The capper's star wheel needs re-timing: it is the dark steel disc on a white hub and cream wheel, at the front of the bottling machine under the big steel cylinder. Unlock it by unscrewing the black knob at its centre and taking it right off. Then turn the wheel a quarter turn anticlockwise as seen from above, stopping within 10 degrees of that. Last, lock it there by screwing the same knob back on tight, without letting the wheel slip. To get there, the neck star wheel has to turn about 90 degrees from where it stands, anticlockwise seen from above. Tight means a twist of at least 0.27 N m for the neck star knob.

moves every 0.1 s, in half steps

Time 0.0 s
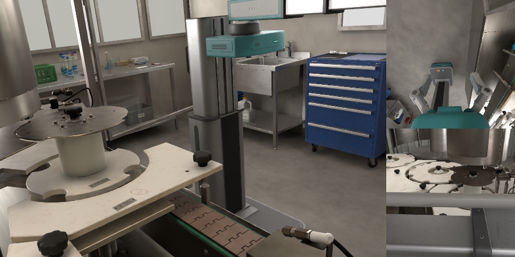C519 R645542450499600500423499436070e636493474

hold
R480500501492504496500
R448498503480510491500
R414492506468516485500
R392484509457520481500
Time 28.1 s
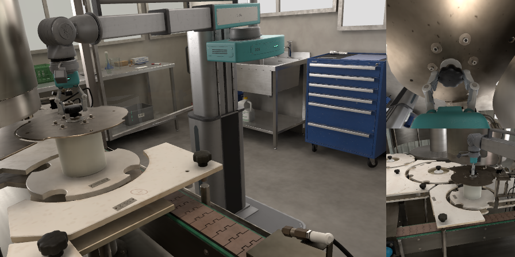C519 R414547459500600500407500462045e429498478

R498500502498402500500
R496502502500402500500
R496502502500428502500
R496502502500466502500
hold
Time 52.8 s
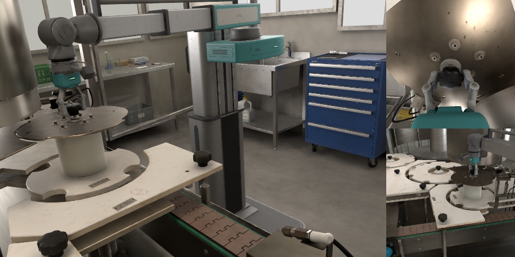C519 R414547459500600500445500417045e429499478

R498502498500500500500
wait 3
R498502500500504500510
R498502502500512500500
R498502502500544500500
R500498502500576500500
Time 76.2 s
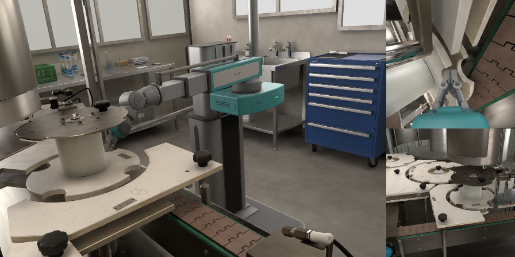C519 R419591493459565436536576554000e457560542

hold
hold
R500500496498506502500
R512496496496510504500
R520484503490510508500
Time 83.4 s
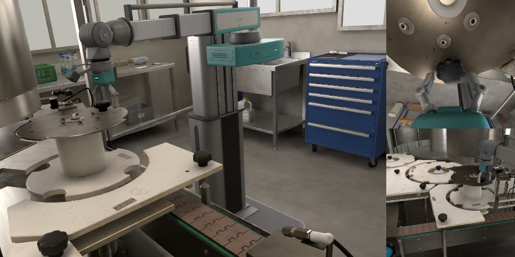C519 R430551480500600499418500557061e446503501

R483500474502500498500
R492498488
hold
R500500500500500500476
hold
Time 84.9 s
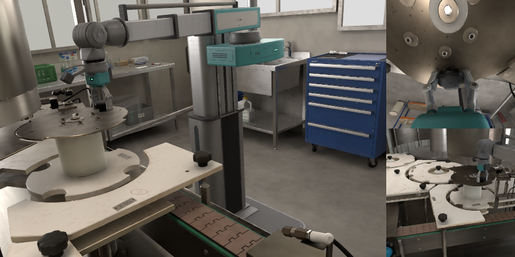C519 R428551478501600500418501557044e443503497

hold
hold
R500496500
R500484500e504484502
R500472500e502472500
R502468502e502470500
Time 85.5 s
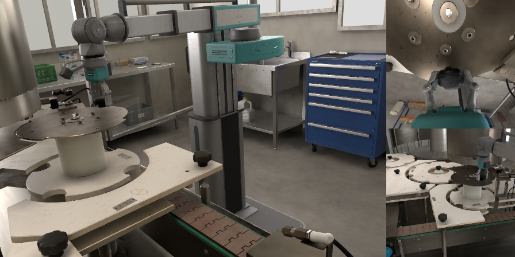C519 R428548478501600500418501557044e443499497

R500480500e502480500
hold
hold
hold
R500500500500496500500
R494500492500480500500
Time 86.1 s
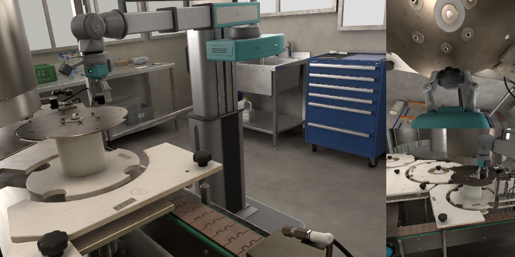C519 R428546478501600500417501556044e443497497

R488498482500458500500
R479500475500438502500
R475500469500426502500
R475500467500420500500
R475498467500418500500
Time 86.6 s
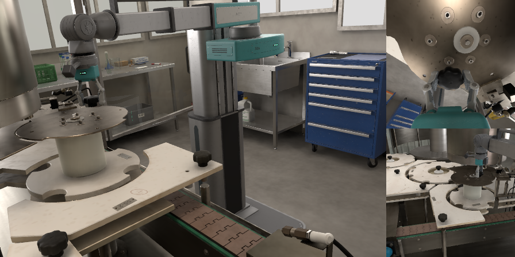C519 R423546471500600500400500508044e438497490

R475498469498418500500
R475500469498418500500
R475500467500418500500
R475500469500422500500
R479500475500436500500
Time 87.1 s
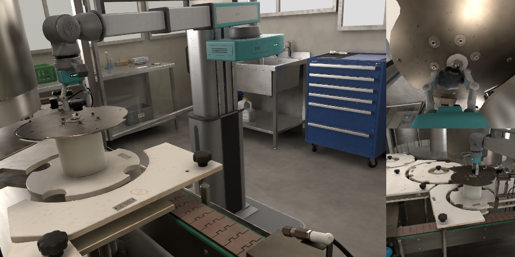C519 R415546462500600501429501430044e431497481

R486500482498454502500
R494500490498476502500
R500500498500492500500
hold
hold
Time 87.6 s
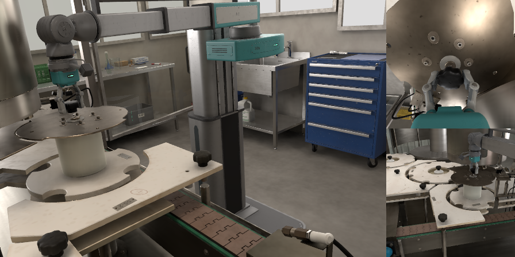C519 R413546459500600500446500416044e429497479

R504500498
R508500496
hold
hold
hold
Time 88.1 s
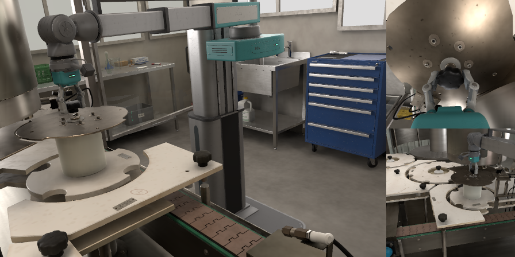C519 R414546459500600500446500416044e430497478

hold
R500502500
R500504500
R500506500
R500506500
R500506500
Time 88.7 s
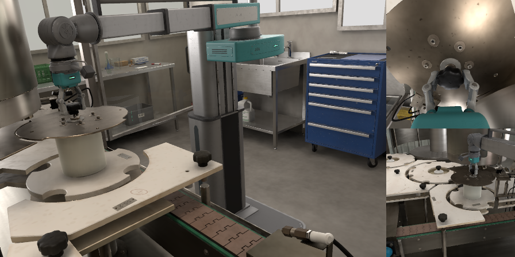C519 R414547459500600500446500416044e430498478

R500506500
R500500500
hold
hold
hold
hold
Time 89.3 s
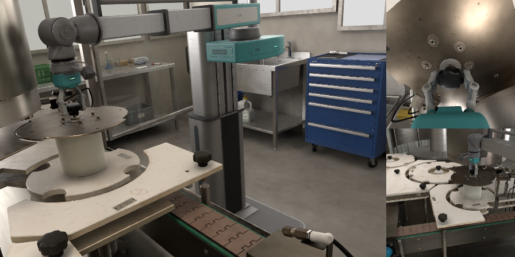C519 R414547459500600500446500416044e430498478

R500500500500504500500
R500500500500520500500
R500500500500540500500
R500500500500564498500
R500500500500582498500
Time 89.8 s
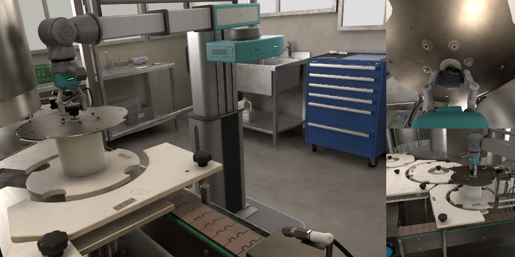C519 R414547459500600500429500430044e430498478

R500498502500590500500
R500498502500592500500
R500498502502592498500
R502498502502594498500
R502498502500592498500
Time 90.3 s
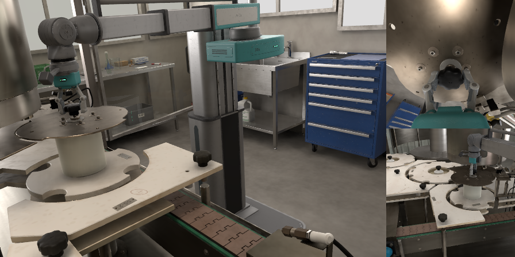C519 R414547459500600500400500507044e430498479

R502498502500592498500
R502498502500592498500
R502498502500592498500
R502498502500594498500
R504498502500592498500
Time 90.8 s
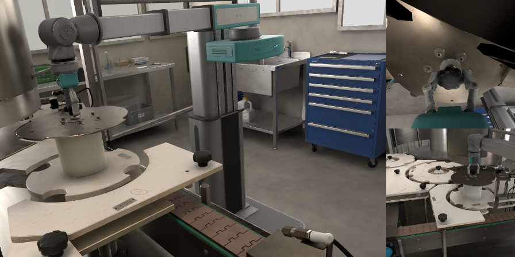C519 R414547459499600500450500586044e430498479

R504498500500592498500
R504498500500592498500
R504498500500592498500
R504498500500592498500
R504498500500592498500
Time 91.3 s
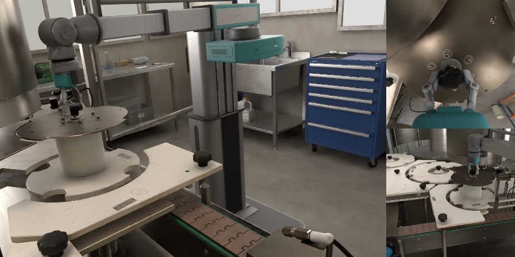C519 R414547459500600500526500597044e430498479

R504498500500592500500
R504498498500592500500
R504498498500592498500
R502498498500592498500
R502498498500592500500
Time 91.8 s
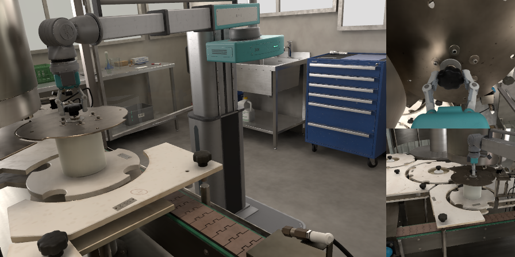C519 R414547459499600500594501534044e430498479

R502498498500590498500
R502498498500590498500
R502498498500562498500
R502498498500524498500
hold
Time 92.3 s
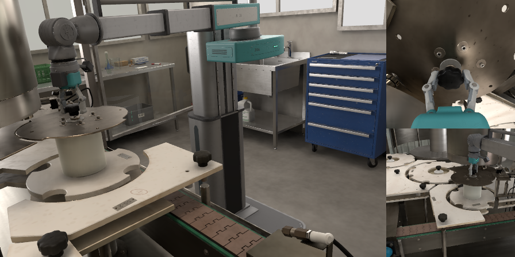C519 R414547459499600500596501473044e430498479

hold
R502498502500500500500
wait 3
R502498500500496500511
R502498500500486498500
R502498498500454498500
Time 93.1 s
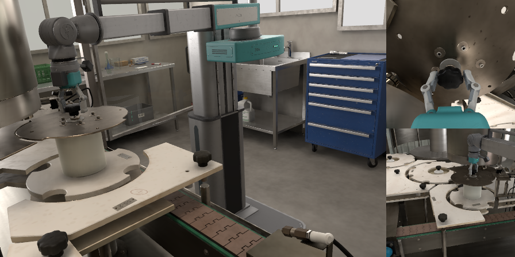C519 R415547459499600500597501474048e430498478

R498502498500422500500
R498500500498408500500
R500500502498406500500
R500500500500406500500
R500500498500406500500
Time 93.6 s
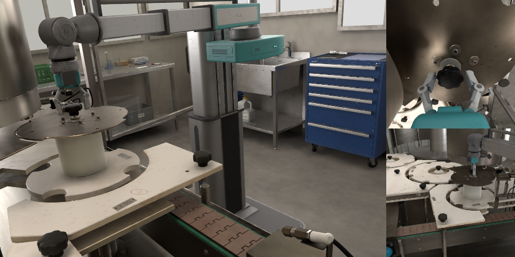C519 R414547459500600500588500548055e430498478

R500500500498406500500
R500500502498406500500
R500500500500404502500
R500500500500406502500
R500500500500408500500
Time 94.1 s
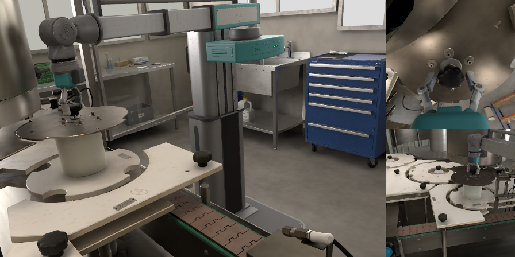C519 R414547459500600500508500600055e430498478

R500500500500406500500
R500500500500406500500
R500500500500404500500
R500500500500406500500
R500500500500406500500
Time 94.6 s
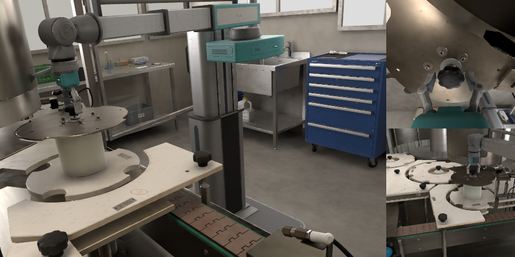C519 R414547459500600500427500569055e430498478

R500500500498406500500
R502500500498406500500
R500500500500406500500
R500500500500406500500
R500500500500406500500
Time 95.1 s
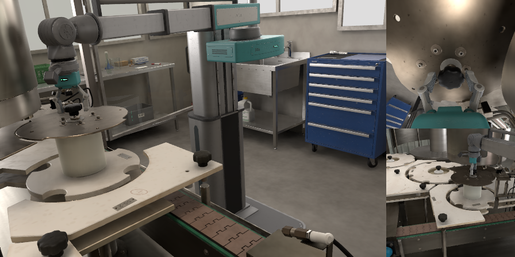C519 R414547459500600500401500486055e430498478

R500500500500406500500
R500500500500404500500
R500500500498408500482
R500500500498436500500
R500500500500472502500
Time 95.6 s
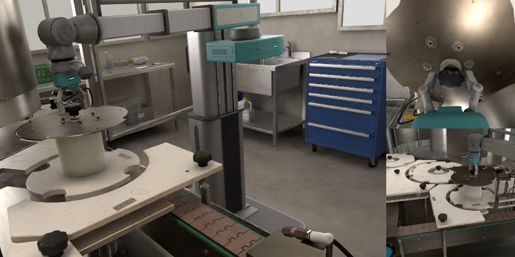C519 R414547459501600500442500419050e429498478

R500500500500522502500
R502500500500568500500
R502500500500592498500
R502500500500598498500
R502500500500600498490
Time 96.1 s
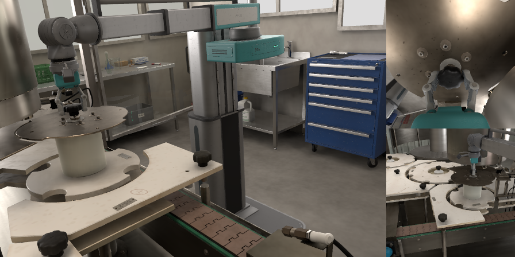C519 R414547459500600500407500462044e430498478

R502500500502600498500
R502500500502598498500
R502500500500598498500
R502500500500598498500
R502500500500598498500
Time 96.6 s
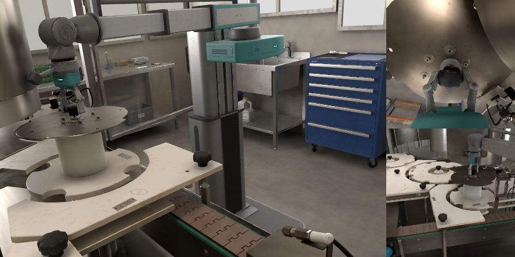C519 R414547459499600500414500551044e430498478

R502500500500598498500
R502500500500596498500
R502500500500596498500
R502500500500596498500
R502500500500596498500
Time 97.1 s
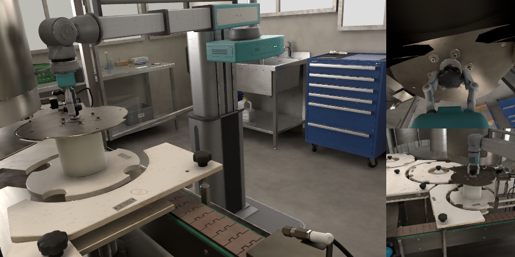C519 R414547459499600500489500599044e430498478

R502500498500594498500
R502500498500594498500
R502500498500596498500
R502500498500596498500
R502500498500596498500
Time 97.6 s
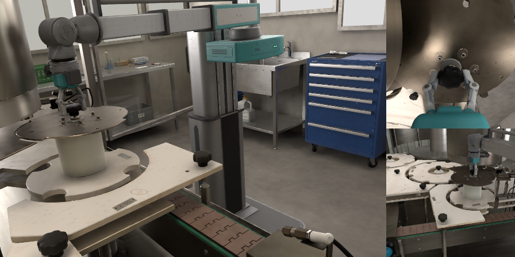C519 R414547459499600500571500570044e430498478

R502500498500598498500
R502500498500598498500
R502498498500596500500
R502498498500594500500
R502498500500570498500
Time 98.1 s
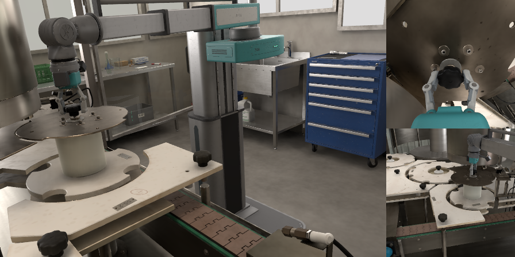C519 R414547459499600500599501486044e430498478

R502498500500532498500
hold
hold
R502498502500500500500
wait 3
R502498500500496500511
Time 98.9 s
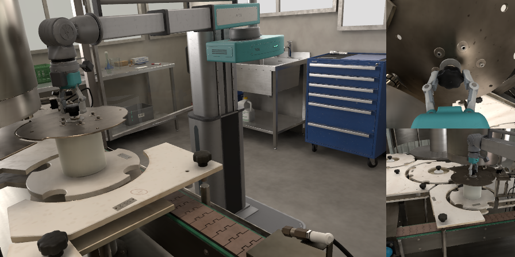C519 R414547459499600500596501473044e430498478

R502498500500486500500
R500498500498454498500
R498500498498422498500
R498500500500410500500
R500500500500406502500
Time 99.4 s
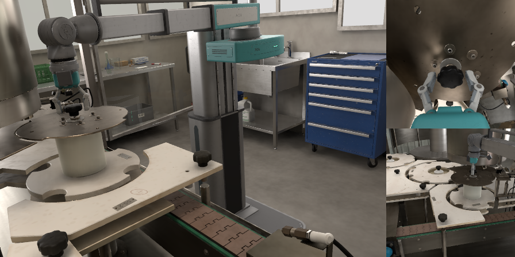C519 R414547459500600500595500532055e430498478

R502500500500406502500
R500500500500406500500
R500500500500406500500
R500500500498406500500
R500500500500404500500
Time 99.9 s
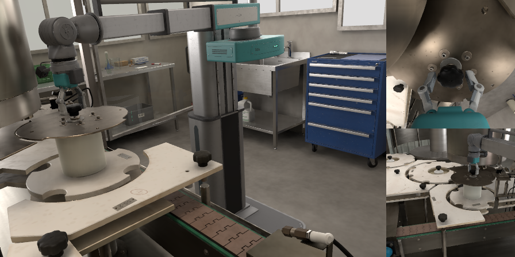C519 R415547459500600500534501594055e430498478

R500500500500406500500
R500500500500406500500
R500500500500406500500
R500500500500406500500
R500500500498404500500
